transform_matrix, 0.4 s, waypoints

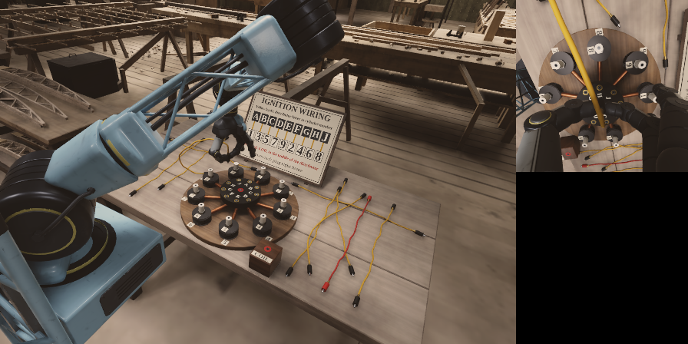R 669 42 1038, 0 0 -100, 96 -28 1, 7, tips 0 -18 157, 30 95 176, 0 13 159, -30 94 177. Base. Camera -124 -454 1621, 75 35 -56, 46 -88 6
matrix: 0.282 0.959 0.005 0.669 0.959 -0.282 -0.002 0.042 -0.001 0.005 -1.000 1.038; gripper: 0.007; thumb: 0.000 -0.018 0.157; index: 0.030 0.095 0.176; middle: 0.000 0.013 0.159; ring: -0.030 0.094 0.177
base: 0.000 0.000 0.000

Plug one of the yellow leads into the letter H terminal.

matrix: 0.283 0.959 0.000 0.661 0.959 -0.283 -0.003 0.035 -0.003 0.001 -1.000 0.994; gripper: 0.000; thumb: 0.000 -0.004 0.150; middle: 0.000 -0.014 0.138
